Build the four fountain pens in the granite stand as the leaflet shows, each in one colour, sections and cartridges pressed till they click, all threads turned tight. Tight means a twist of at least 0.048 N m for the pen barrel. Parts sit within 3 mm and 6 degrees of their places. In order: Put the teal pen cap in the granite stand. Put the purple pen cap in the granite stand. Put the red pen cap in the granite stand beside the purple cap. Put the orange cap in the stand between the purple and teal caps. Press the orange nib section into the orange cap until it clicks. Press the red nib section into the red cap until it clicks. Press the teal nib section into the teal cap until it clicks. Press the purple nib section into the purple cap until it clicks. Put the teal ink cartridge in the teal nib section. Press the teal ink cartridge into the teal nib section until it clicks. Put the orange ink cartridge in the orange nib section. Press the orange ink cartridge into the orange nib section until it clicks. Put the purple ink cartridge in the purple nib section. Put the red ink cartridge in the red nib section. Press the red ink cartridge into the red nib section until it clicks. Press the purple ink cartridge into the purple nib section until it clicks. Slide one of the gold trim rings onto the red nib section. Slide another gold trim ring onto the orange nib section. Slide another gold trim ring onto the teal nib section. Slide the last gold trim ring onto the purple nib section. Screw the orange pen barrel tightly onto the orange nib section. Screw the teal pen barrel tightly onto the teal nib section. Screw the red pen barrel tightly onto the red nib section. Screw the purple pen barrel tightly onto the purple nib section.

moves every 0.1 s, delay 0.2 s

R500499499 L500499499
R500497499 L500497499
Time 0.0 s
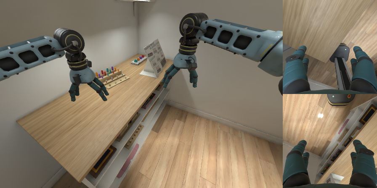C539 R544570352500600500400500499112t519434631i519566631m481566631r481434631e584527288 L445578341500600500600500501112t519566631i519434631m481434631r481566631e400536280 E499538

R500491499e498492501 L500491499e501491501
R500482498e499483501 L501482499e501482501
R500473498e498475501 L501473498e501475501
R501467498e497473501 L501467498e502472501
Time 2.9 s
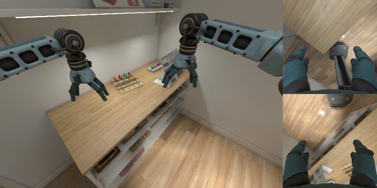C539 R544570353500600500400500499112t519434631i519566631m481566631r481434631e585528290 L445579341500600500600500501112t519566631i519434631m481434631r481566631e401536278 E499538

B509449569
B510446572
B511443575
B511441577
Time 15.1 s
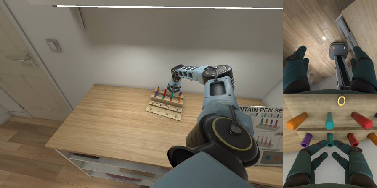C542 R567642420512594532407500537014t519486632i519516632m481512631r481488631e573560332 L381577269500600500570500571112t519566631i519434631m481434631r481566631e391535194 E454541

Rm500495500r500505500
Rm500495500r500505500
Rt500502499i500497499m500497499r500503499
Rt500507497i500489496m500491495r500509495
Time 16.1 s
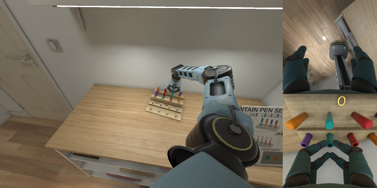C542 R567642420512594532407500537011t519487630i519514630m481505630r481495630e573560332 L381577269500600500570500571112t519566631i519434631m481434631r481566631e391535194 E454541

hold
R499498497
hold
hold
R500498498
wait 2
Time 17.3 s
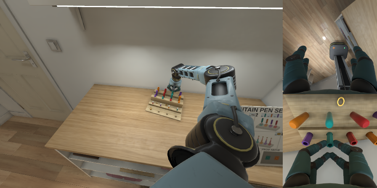C542 R567638419512594532407500537011t519487630i519514630m481505630r481495630e575560331 L381577269500600500570500571112t519566631i519434631m481434631r481566631e391535194 E454541

hold
R500498499 L500499499
R500493499e499496501 L500495498e500495501
R500485498e499488501 L500486498e500487501
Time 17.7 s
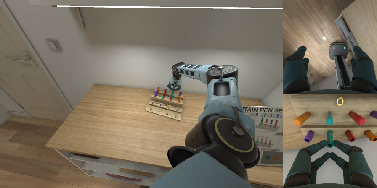C542 R567637419513594532407500537011t519487630i519514630m481505630r481495630e575560331 L381577269500600500570500571112t519566631i519434631m481434631r481566631e391535194 E454541

R500476498e499479501 L500477498e500479501
R500470498e500474500 L500471498e500474502
R500468498e500473500 L500469498e501472502
R500470498e499474500 L500471498e501473502
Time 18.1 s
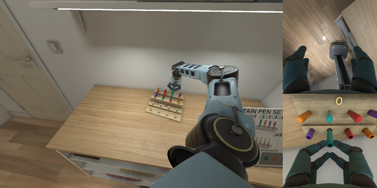C542 R567636419512594532407500537011t519487630i519514630m481505630r481495630e575559330 L381577269500600500570500571112t519566631i519434631m481434631r481566631e391533194 E454541

R500476498e497476502 L500477498e500476501
Re496481503 L500486498e499483501
hold
hold
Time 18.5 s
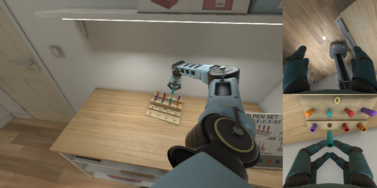C542 R567636419512594532407500537011t519487630i519514630m481505630r481495630e575559330 L381576269500600500570500571112t519566631i519434631m481434631r481566631e391534194 E454541

hold
R500498499
hold
hold
B495496498
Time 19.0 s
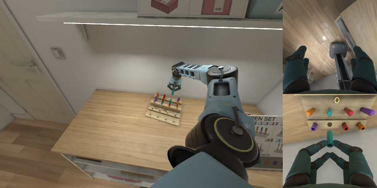C542 R567637419512594532407500537011t519487630i519514630m481505630r481495630e575560331 L381577269500600500570500571112t519566631i519434631m481434631r481566631e391535194 E454541

B486488494
B475478489
B466470485
L509496500 B459464481
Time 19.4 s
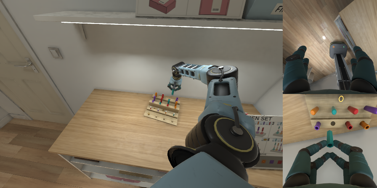C542 R568636419513594532407501537011t519487630i519514630m481505630r481495630e579560330 L382578269501600500570499571112t519566631i519434631m481434631r481566631e394535193 E454541

B455461480
B454460479
B455461480
B460465482
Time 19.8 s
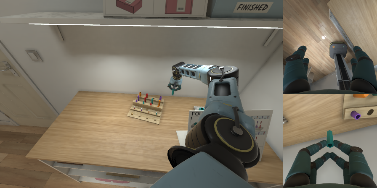C542 R567637419512594532407500537011t519487630i519514630m481505630r481495630e570560331 L381577269500600500570500571112t519566631i519434631m481434631r481566631e387535193 E454541

B466470485
B475478488
B485487493
hold
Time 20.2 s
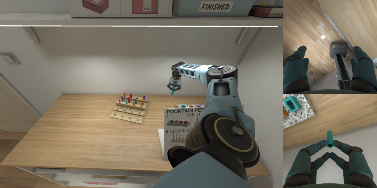C542 R566637419512594532407499537011t519487630i519514630m481505630r481495630e573560331 L380577269500600500570500571112t519566631i519434631m481434631r481566631e389535194 E454541

hold
hold
hold
hold
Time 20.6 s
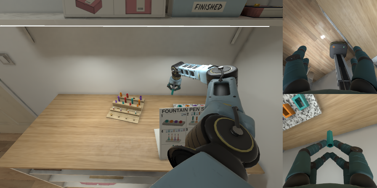C542 R567637419513594532407500537011t519487630i519514630m481505630r481495630e576560331 L381578269500600500570500571112t519566631i519434631m481434631r481566631e392535194 E454541

hold
hold
hold
hold
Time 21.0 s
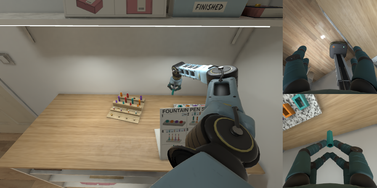C542 R567637419512594532407500537011t519487630i519514630m481505630r481495630e574560331 L381577269500600500570500571112t519566631i519434631m481434631r481566631e390535194 E454541

hold
hold
hold
R503494492500490500500
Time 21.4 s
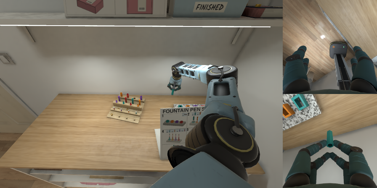C542 R567637419513594532407500537011t519487630i519514630m481505630r481495630e575560331 L381577269500600500570500571112t519566631i519434631m481434631r481566631e391535194 E454541

R504489486500478500500
R508491478500466500500
R510497473500458500500
R511503470500454500500
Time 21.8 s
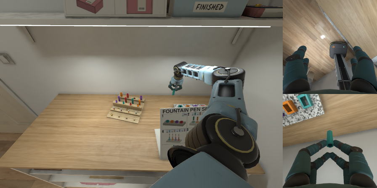C542 R568635416506594533401500517011t519487630i519514630m481505630r481495630e582560325 L381577269500600500570500571112t519566631i519434631m481434631r481566631e391535194 E454541

R511505469500452501500
R511506468500451501500e521509474
R511506467500451500500e517510477
R511508466500451500500e512511483
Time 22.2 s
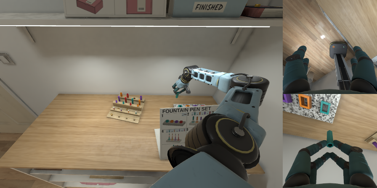C542 R571636406487594531408500461011t519487630i519514630m481505630r481495630e591562316 L381577269500600500570500571112t519566631i519434631m481434631r481566631e391535194 E454541

R511512467500453500500
R509520475500464501500
R506524484500478500500
R503519492500490500500i500482491
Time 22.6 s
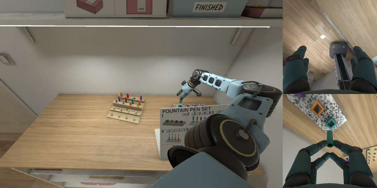C542 R574641395472594520441500419011t519487630i519514630m481505630r481495630e595566311 L381577269500600500570500571112t519566631i519434631m481434631r481566631e391535194 E454541

hold
hold
hold
hold
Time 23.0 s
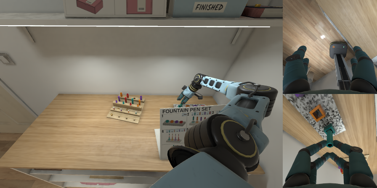C542 R575646393470594517448500414010t519487630i519513630m481505630r481495630e594566312 L381577269500600500570500571112t519566631i519434631m481434631r481566631e391535194 E454541

hold
R500500500
R499500500
R499501500
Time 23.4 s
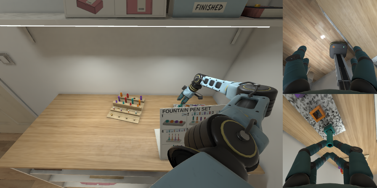C542 R575646393471594517448500414010t519487630i519513630m481505630r481495630e594566312 L381577269500600500570500571112t519566631i519434631m481434631r481566631e391535194 E454541

hold
R500501498
hold
R501500498
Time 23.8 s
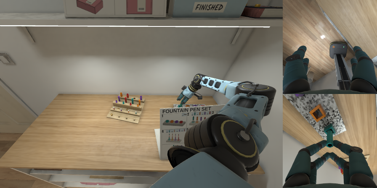C542 R575647394471594517448500414010t519487630i519513630m481505630r481495630e593566313 L381577269500600500570500571112t519566631i519434631m481434631r481566631e391535194 E454541

R501500499
R500500499
hold
R499499499
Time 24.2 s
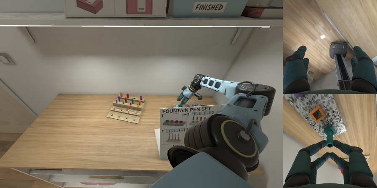C542 R575647394470594517448500414010t519487630i519513630m481505630r481495630e593566313 L381577269500600500570500571112t519566631i519434631m481434631r481566631e391535194 E454541

R499499498
hold
R500499497
R501500498
hold
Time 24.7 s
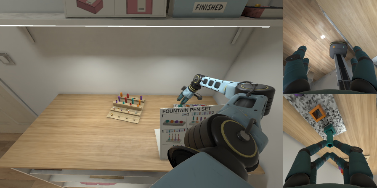C542 R575647394471594517448500414010t519487630i519513630m481505630r481495630e593566313 L381577269500600500570500571112t519566631i519434631m481434631r481566631e391535194 E454541

R500502499
R500503499
R500504499
R500505499
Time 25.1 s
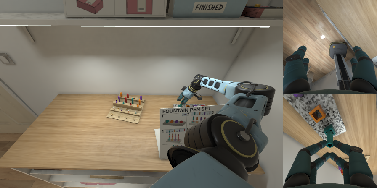C542 R575648393471594517448500414010t519487630i519513630m481505630r481495630e593566313 L381577269500600500570500571112t519566631i519434631m481434631r481566631e391535194 E454541

R500505499e496496506
R500506499e496496505
R500506498e496495505
R500505498e496496506
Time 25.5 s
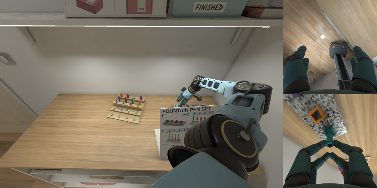C542 R575650394470594517448500414010t519487630i519513630m481505630r481495630e592565315 L381577269500600500570500571112t519566631i519434631m481434631r481566631e391535194 E454541

R500505498e496497505
R500504499e496497505
Re497498503
R500500499
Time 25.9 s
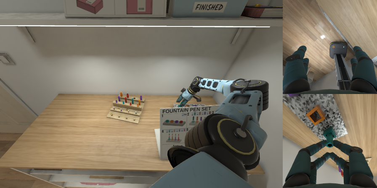C542 R575653393471594517448500414010t519487630i519513630m481505630r481495630e591564316 L381577269500600500570500571112t519566631i519434631m481434631r481566631e391535194 E454541

Ri500483493
hold
hold
Rt500505498i500491496m500492496r500508496
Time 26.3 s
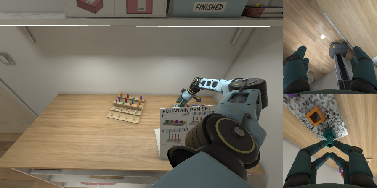C542 R575653394471594517448500414011t519487630i519514630m481505630r481495630e591564317 L381577269500600500570500571112t519566631i519434631m481434631r481566631e391535194 E454541

Rt500499500i500500499m500499500r500499500
Rt500498500i500502500m500502500r500498500
Rt500496500i500504500m500504500r500496500
Rt500492500i500508500m500513500r500488500
R500499498t500492501i500508501m500513501r500488501
Rt500496501i500504501m500511501r500489501
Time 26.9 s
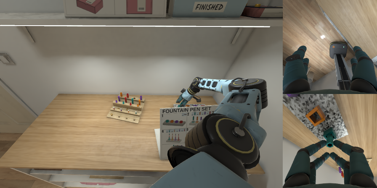C542 R575653394471594517448500414019t519482630i519518630m481510630r481490630e591564317 L381577269500600500570500571112t519566631i519434631m481434631r481566631e391535194 E454541

hold
Rm500503500
hold
hold
hold
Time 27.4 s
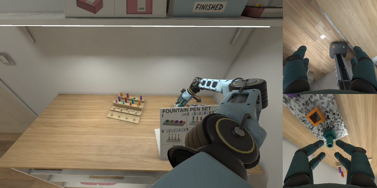C542 R575653393471594517448500414027t519478631i519522631m481521631r481479631e591564317 L381577269500600500570500571112t519566631i519434631m481434631r481566631e391535194 E454541

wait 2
R499487499
R498474499500498500500e507494492
R490464501499490498500
R481463502498480496500
R468474505498469493500
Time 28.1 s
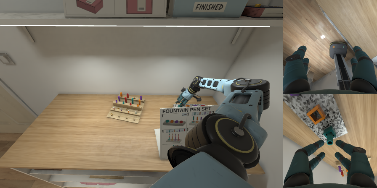C542 R574646394471594516451500413027t519478631i519522631m481521631r481479631e592562315 L381577269500600500570500571112t519566631i519434631m481434631r481566631e391535194 E454541

R460487506498461491500
R456497507499456489500
R456501506500455489500
R457502506501455489500
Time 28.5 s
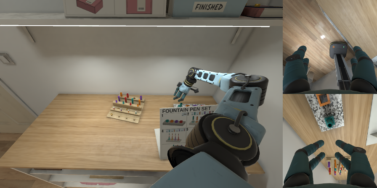C542 R564640396475597504484500401027t519478631i519522631m481521631r481479631e585561323 L381577269500600500570500571112t519566631i519434631m481434631r481566631e391535195 E454541

R459503505502455489500
R459503505504455490500e467497521
R460503505506455491500
R461502506507456492500
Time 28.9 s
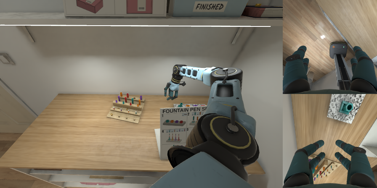C542 R550641398488599495538500408027t519478631i519522631m481521631r481479631e574561331 L381577269500600500570500571112t519566631i519434631m481434631r481566631e391535194 E454541

R463503506508456492500
R464503506509455494500
R464503506510455495500
R465503508511455497500
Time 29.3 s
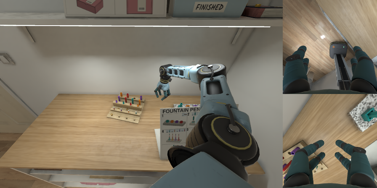C542 R537643401500600500580500441027t519478631i519522631m481521631r481479631e566560335 L381577269500600500570500571112t519566631i519434631m481434631r481566631e391535194 E454541

R466503509511455498500
R467503510511455499500
R467503511511455501500e488500504
R466504512511455503500
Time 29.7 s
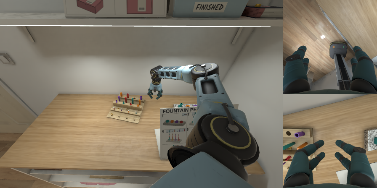C542 R524645404501599513600500491027t519478631i519522631m481521631r481479631e562561337 L381577269500600500570500571112t519566631i519434631m481434631r481566631e391535194 E454541

R467504514511456504500
R468508514511457505500
R470512514509460506500
R478519510507471505500
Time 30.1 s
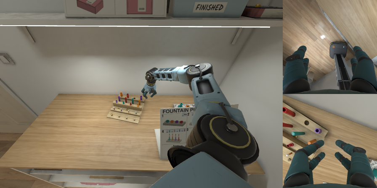C542 R512646409489597523590500544027t519478631i519522631m481521631r481479631e557562338 L381577269500600500570500571112t519566631i519434631m481434631r481566631e391535194 E454541

R488523506504483503500
R496519502
R500509500501498501500
R501502499
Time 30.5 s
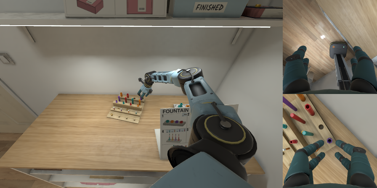C542 R505654413476594523570500571027t519478631i519522631m481521631r481479631e551568339 L381577269500600500570500571112t519566631i519434631m481434631r481566631e391535194 E454541

hold
hold
R500504498
R500509498
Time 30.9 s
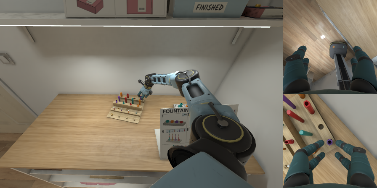C542 R505655413476594524570500571027t519478631i519522631m481521631r481479631e551569339 L381577269500600500570500571112t519566631i519434631m481434631r481566631e391535194 E454541

R499514498
R500514498
R500510498
hold
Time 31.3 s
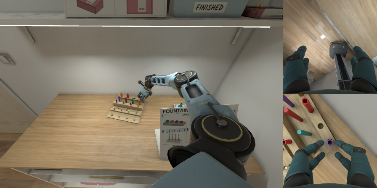C542 R505659413476594524570500571027t519478631i519522631m481521631r481479631e548572339 L381577269500600500570500571112t519566631i519434631m481434631r481566631e391535194 E454541

hold
Rt500505500i500495500m500495500r500505500
hold
Rt500505500i500495500r500505500
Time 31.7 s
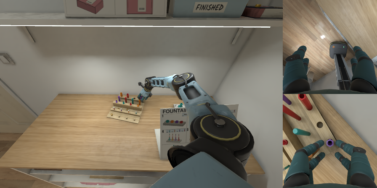C542 R505661413476594524570500571026t519479631i519521631m481521631r481480631e548573339 L381577269500600500570500571112t519566631i519434631m481434631r481566631e391535194 E454541

Rt500505500i500495500m500495500r500505500
Rt500505500i500495500m500495500r500505500
Rt500505500i500495500r500505500
Rt500500499i500500499m500495500r500505500
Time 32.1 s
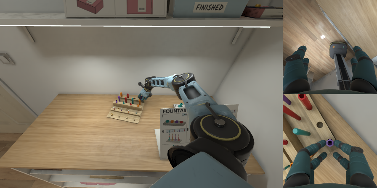C542 R505661413476594524570500571014t519485631i519516631m481515631r481486631e548573339 L381577269500600500570500571112t519566631i519434631m481434631r481566631e391535194 E454541

Rt500500499i500500499m500495500r500505500
Rr500505500
Rm500495500r500505500
Rt500499500m500495500r500505500
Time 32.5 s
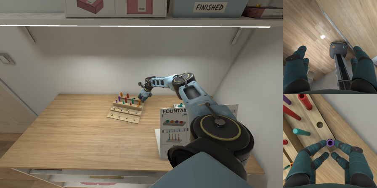C542 R505661413476594524570500571015t519486631i519516631m481509631r481491631e548572339 L381577269500600500570500571112t519566631i519434631m481434631r481566631e391535194 E454541

Rt500501500m500499500r500501499
Rt500505498i500492497m500493496r500508496
Rt500511496i500484494m500486492r500515492
Rt500513495i500480492m500482490r500519490
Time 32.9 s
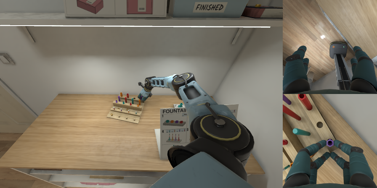C542 R505661413476594524570500571013t519486630i519515630m481507631r481494631e548572339 L381577269500600500570500571112t519566631i519434631m481434631r481566631e391535194 E454541

hold
hold
R500486498
R501473498
R508461496500504500500
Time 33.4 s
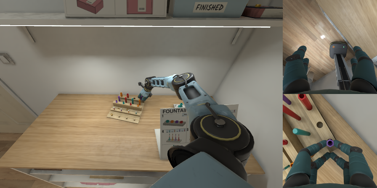C542 R505660413476594524570500571010t519487630i519514630m481506630r481495630e548572339 L381577269500600500570500571112t519566631i519434631m481434631r481566631e391535194 E454541

R518458493500509500500
R534466488500518500500
R548477483500526500500
R557488480499531500500
